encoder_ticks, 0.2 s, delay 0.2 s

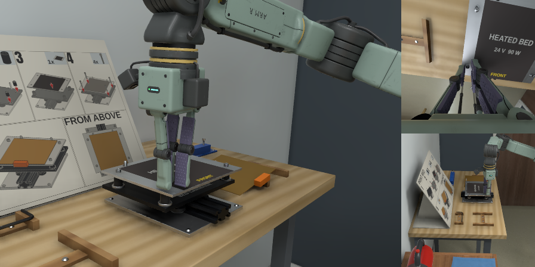R joints -33 107 -82 83 -74 99 72, 358 542 85, 0 0 -100, 73 -68 0, 13. Torso joints 586. Base. Camera -159 628 259, 95 -24 -21, -23 -97 5
1678,3267,1110,2998,1208,3174,2862,13,586,0,0,2048

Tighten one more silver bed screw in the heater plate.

1678,3232,1147,2999,1168,3207,2220,13,586,0,0,2048
